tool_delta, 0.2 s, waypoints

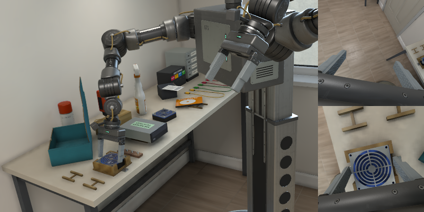R -271 691 1293, -17 95 -25, -82 0 57, 98. L 128 264 826, -59 76 -26, -38 2 93, 110. Base. Camera 1520, -4 35 93, 99 10 0

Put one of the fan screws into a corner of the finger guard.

R504500487 L500500500 B500500500
